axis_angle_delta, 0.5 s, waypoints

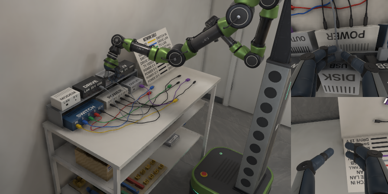R 497 -277 971, 44 0 -90, -1 100 0, 25, tips 0 -21 146, 12 20 146, -12 21 147. L 690 432 914, 1 -11 -99, 17 98 -10, 9, tips 0 12 143, 12 -14 146, -12 -15 147. Base. Camera -402 1611 1764, 50 -70 -51, -80 -60 3

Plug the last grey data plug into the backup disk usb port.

right position: 0.1 0.0 0.0; gripper: 2.5; thumb: 0.0 0.0 0.0; index: 0.0 0.0 0.0; middle: 0.0 0.0 0.0
left position: -1.6 -1.5 2.3; rotation: 0.04 -0.26 -0.97 4.2; gripper: 2.8; thumb: 0.0 1.1 0.2; index: 0.0 -0.9 0.1; middle: 0.0 -0.5 0.0
base: 0.0 0.0 0.0
